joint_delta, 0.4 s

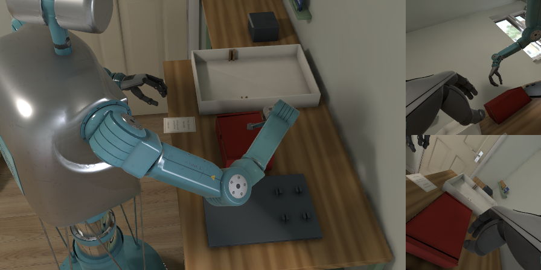R joints 47 27 -39 75 64 -65 -32, 565 -165 935, 2 3 -100, 59 81 4, 16, tips 15 31 124, 21 63 125, 4 63 125. L joints 23 63 -77 100 47 45 8, 369 176 922, 46 -70 -54, -48 31 -82, 36, tips 15 -21 124, 21 -72 125, 4 -72 125. Torso joints 390. Base. Camera -205 -912 2049, 39 56 -73, 83 -56 1

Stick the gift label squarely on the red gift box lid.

R500500500500500501500501t500500500i500500500m500500500 L501500500500500500501500t500500500 B494482530
